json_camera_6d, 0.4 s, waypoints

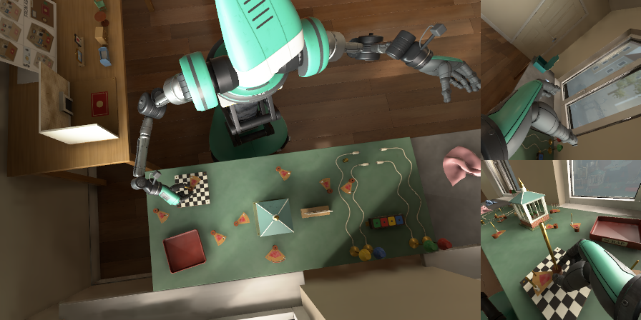R -228 134 1216, 62 -21 76, 50 85 -17, 7, tips 15 30 124, 16 60 126, 7 45 62, -10 43 56, -22 41 51. L 637 -195 777, 38 92 -10, -92 35 -19, 96, tips 15 12 123, 21 -106 124, 4 -106 125, -13 -107 122, -28 -104 102. Base. Camera 2022, 0 -18 -98
{"right": {"position": [-0.228, 0.134, 1.216], "rotation": [0.606, -0.488, -0.628, 0.503, 0.847, -0.174], "gripper": 0.007, "thumb": [0.015, 0.030, 0.124], "index": [0.016, 0.060, 0.126], "middle": [0.007, 0.045, 0.062], "ring": [-0.010, 0.043, 0.056], "little": [-0.022, 0.041, 0.051]}, "left": {"position": [0.637, -0.195, 0.777], "rotation": [0.136, -0.161, -0.978, -0.916, 0.355, -0.186], "gripper": 0.096, "thumb": [0.015, 0.012, 0.123], "index": [0.021, -0.106, 0.124], "middle": [0.004, -0.106, 0.125], "ring": [-0.013, -0.107, 0.122], "little": [-0.028, -0.104, 0.102]}, "base": [0.000, 0.000, 0.000]}

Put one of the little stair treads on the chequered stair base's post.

{"right": {"position": [-0.228, 0.136, 1.227], "rotation": [0.606, -0.488, -0.629, 0.502, 0.847, -0.174], "gripper": 0.000, "thumb": [0.017, 0.048, 0.119], "index": [0.019, 0.043, 0.120], "middle": [0.006, 0.045, 0.062], "ring": [-0.011, 0.043, 0.056], "little": [-0.021, 0.041, 0.052]}, "left": {"position": [0.637, -0.195, 0.777], "rotation": [0.136, -0.161, -0.978, -0.916, 0.355, -0.186], "gripper": 0.096, "thumb": [0.015, 0.012, 0.123], "index": [0.021, -0.106, 0.124], "middle": [0.004, -0.106, 0.125], "ring": [-0.013, -0.107, 0.122], "little": [-0.028, -0.104, 0.102]}, "base": [0.000, 0.000, 0.000]}
